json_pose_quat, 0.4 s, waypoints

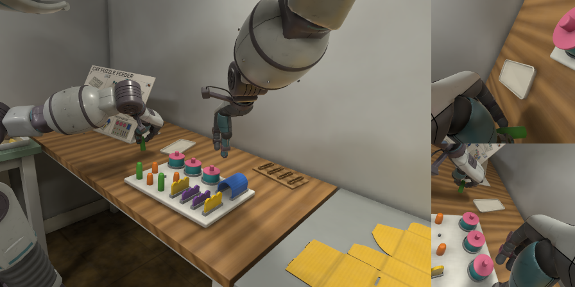R 397 -423 155, 1 0 -100, 84 54 1, 31, tips 22 33 154, 34 83 155, 9 84 155. L 523 -53 65, 21 50 -84, -94 33 -4, 4, tips 22 -40 153, 24 -73 155, 9 -56 79. Base. Camera -370 -705 473, 87 35 -35, 40 -91 8
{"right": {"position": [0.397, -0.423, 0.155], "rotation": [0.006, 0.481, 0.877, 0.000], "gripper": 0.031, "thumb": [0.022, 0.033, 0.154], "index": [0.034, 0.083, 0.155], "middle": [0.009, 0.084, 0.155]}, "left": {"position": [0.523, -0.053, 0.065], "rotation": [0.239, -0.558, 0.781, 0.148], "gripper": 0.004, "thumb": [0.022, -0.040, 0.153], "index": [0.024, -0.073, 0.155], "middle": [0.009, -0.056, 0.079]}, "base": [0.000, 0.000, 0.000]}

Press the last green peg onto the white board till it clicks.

{"right": {"position": [0.397, -0.424, 0.155]}, "left": {"position": [0.522, -0.057, 0.056], "rotation": [0.324, -0.533, 0.754, 0.203], "gripper": 0.000, "thumb": [0.024, -0.052, 0.150], "index": [0.026, -0.061, 0.151], "middle": [0.009, -0.056, 0.078]}}
